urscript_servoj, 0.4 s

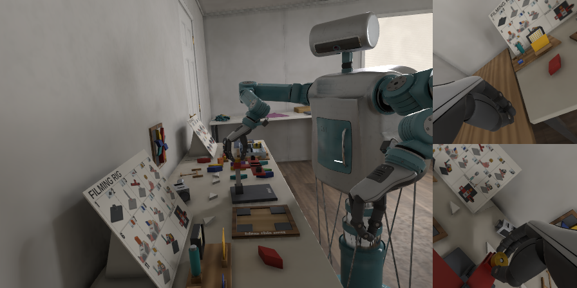R joints 109 46 -109 131 50 -81 101, 461 -172 167, 2 0 -100, 99 -15 2, 23, tips 15 28 124, 25 64 126, 7 67 125. L joints 53 105 -62 118 76 -36 26, 407 482 155, 0 1 -100, -100 -1 0, 0, tips 14 -44 124, 24 -51 125, 6 -53 125. Torso joints 291. Base. Camera 797 906 454, -22 -96 -19, -97 24 -8
servoj([1.9099, 0.7984, -1.9105, 2.2910, 0.8764, -1.4111, 1.7613]) # right
rq_move(194) # right
set_thumb([0.015, 0.028, 0.124]) # right
set_index([0.025, 0.064, 0.126]) # right
set_middle([0.007, 0.067, 0.125]) # right
servoj([0.9207, 1.8402, -1.0774, 2.0657, 1.3216, -0.6294, 0.4542]) # left
rq_move(255) # left
set_thumb([0.014, -0.044, 0.124]) # left
set_index([0.024, -0.051, 0.125]) # left
set_middle([0.006, -0.053, 0.125]) # left
set_torso([0.291])
set_base([0.000, 0.000, 0.0000])

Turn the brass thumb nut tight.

servoj([1.9302, 0.4895, -1.9142, 2.0521, 1.2380, -1.8003, 2.5201]) # right
rq_move(234) # right
set_thumb([0.019, 0.054, 0.115]) # right
set_index([0.022, 0.050, 0.121]) # right
set_middle([0.006, 0.054, 0.120]) # right
servoj([0.9219, 1.8437, -1.0758, 2.0671, 1.3272, -0.6295, 0.4512]) # left
set_thumb([0.015, -0.047, 0.123]) # left
set_index([0.024, -0.048, 0.125]) # left
set_middle([0.006, -0.051, 0.125]) # left
set_torso([0.290])
